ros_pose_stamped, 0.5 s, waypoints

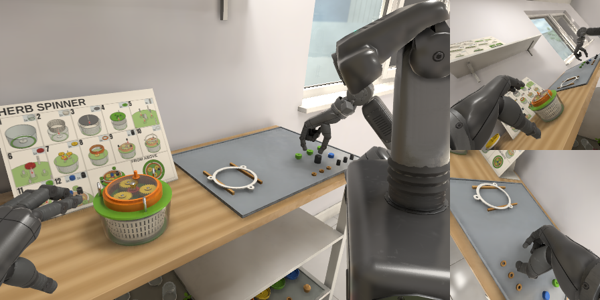R 201 -537 94, 0 1 -100, 99 -15 0, 20, tips 15 22 125, 16 72 126, 6 44 74, -10 40 66, -21 39 59. L 502 157 182, 15 -75 -64, -12 63 -77, 96, tips 15 12 123, 21 -106 124, 4 -106 125, -13 -107 122, -28 -104 102. Base. Camera 182 385 467, 30 -86 -40, -94 -34 2
right_pose: {position: {x: 0.2013, y: -0.5367, z: 0.0944}, orientation: {x: -0.759, y: -0.651, z: -0.003, w: 0.001}}
right_gripper: {position: 0.0202}
right_thumb: {thumb_x: 0.0150, thumb_y: 0.0223, thumb_z: 0.1245}
right_index: {index_x: 0.0156, index_y: 0.0715, index_z: 0.1257}
right_middle: {middle_x: 0.0060, middle_y: 0.0435, middle_z: 0.0745}
right_ring: {ring_x: -0.0100, ring_y: 0.0400, ring_z: 0.0658}
right_little: {little_x: -0.0214, little_y: 0.0393, little_z: 0.0594}
left_pose: {position: {x: 0.5017, y: 0.1569, z: 0.1818}, orientation: {x: -0.084, y: 0.903, z: -0.420, w: 0.042}}
left_gripper: {position: 0.0960}
left_thumb: {thumb_x: 0.0151, thumb_y: 0.0120, thumb_z: 0.1231}
left_index: {index_x: 0.0211, index_y: -0.1057, index_z: 0.1242}
left_middle: {middle_x: 0.0040, middle_y: -0.1062, middle_z: 0.1253}
left_ring: {ring_x: -0.0125, ring_y: -0.1069, ring_z: 0.1215}
left_little: {little_x: -0.0281, little_y: -0.1044, little_z: 0.1022}
base: {forward: 0.0000, left: 0.0000, turn_left: 0.000}

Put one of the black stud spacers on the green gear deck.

right_pose: {position: {x: 0.1099, y: -0.6460, z: 0.0599}, orientation: {x: -0.759, y: -0.651, z: 0.000, w: 0.001}}
right_thumb: {thumb_x: 0.0150, thumb_y: 0.0226, thumb_z: 0.1245}
right_index: {index_x: 0.0154, index_y: 0.0718, index_z: 0.1257}
right_middle: {middle_x: 0.0059, middle_y: 0.0443, middle_z: 0.0741}
right_ring: {ring_x: -0.0100, ring_y: 0.0401, ring_z: 0.0655}
right_little: {little_x: -0.0207, little_y: 0.0393, little_z: 0.0595}
left_pose: {position: {x: 0.5014, y: 0.1565, z: 0.1819}, orientation: {x: -0.085, y: 0.902, z: -0.421, w: 0.041}}
base: {forward: 0.0001, left: 0.0000, turn_left: 0.000}
